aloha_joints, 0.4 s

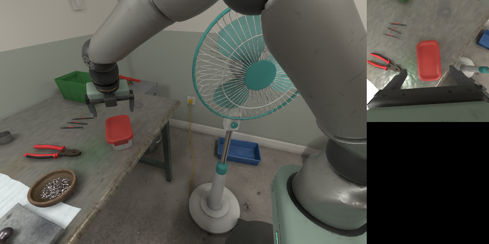R joints -21 40 -32 85 7 41 44, 689 -58 166, 31 -27 -91, -75 -66 -5, 110. Torso joints 409. Base. Camera 294 328 473, 27 -76 -58, -94 -34 0
[-0.371, 0.693, -0.558, 1.491, 0.114, 0.707, 0.764, 1.00, 0.409, 0.000, 0.000, 0.000]

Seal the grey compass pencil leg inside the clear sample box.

done
